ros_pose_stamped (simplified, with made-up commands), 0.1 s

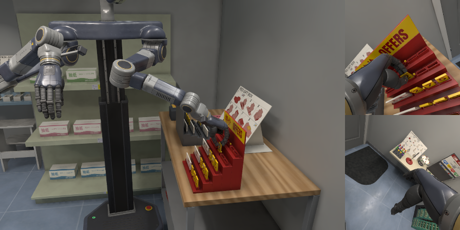R 532 -193 414, 0 0 -100, 100 0 0, 96, tips 15 -12 123, 21 106 124, 4 106 125, -13 107 122, -28 104 102. L 440 427 170, -4 13 -99, -8 -99 -13, 11, tips 15 -34 124, 24 -59 125, 6 -59 125, -10 -43 56, -22 -42 51. Base. Camera 1415 -47 700, -91 24 -35, 25 97 1
right_pose: {position: {x: 0.5320, y: -0.1931, z: 0.4144}, orientation: {x: -0.707, y: -0.707, z: 0.001, w: 0.001}}
right_gripper: {position: 0.0960}
right_thumb: {thumb_x: 0.0149, thumb_y: -0.0120, thumb_z: 0.1231}
right_index: {index_x: 0.0211, index_y: 0.1056, index_z: 0.1242}
right_middle: {middle_x: 0.0039, middle_y: 0.1063, middle_z: 0.1253}
right_ring: {ring_x: -0.0126, ring_y: 0.1067, ring_z: 0.1216}
right_little: {little_x: -0.0282, little_y: 0.1044, little_z: 0.1022}
left_pose: {position: {x: 0.4403, y: 0.4266, z: 0.1705}, orientation: {x: -0.997, y: 0.040, z: 0.023, w: 0.066}}
left_gripper: {position: 0.0106}
left_thumb: {thumb_x: 0.0148, thumb_y: -0.0335, thumb_z: 0.1244}
left_index: {index_x: 0.0235, index_y: -0.0587, index_z: 0.1254}
left_middle: {middle_x: 0.0060, middle_y: -0.0594, middle_z: 0.1255}
left_ring: {ring_x: -0.0097, ring_y: -0.0431, ring_z: 0.0557}
left_little: {little_x: -0.0219, little_y: -0.0416, little_z: 0.0506}
base: {forward: 0.0000, left: 0.0000, turn_left: 0.000}

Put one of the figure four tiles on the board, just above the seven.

right_pose: {position: {x: 0.5321, y: -0.1930, z: 0.4143}, orientation: {x: -0.707, y: -0.707, z: 0.000, w: 0.001}}
left_pose: {position: {x: 0.4340, y: 0.4227, z: 0.1903}, orientation: {x: -0.997, y: 0.011, z: 0.025, w: 0.065}}
left_gripper: {position: 0.0123}
left_thumb: {thumb_x: 0.0149, thumb_y: -0.0330, thumb_z: 0.1244}
left_index: {index_x: 0.0235, index_y: -0.0602, index_z: 0.1254}
left_middle: {middle_x: 0.0060, middle_y: -0.0597, middle_z: 0.1256}
left_ring: {ring_x: -0.0097, ring_y: -0.0410, ring_z: 0.0609}
left_little: {little_x: -0.0214, little_y: -0.0400, little_z: 0.0552}
base: {forward: 0.0000, left: 0.0001, turn_left: 0.000}
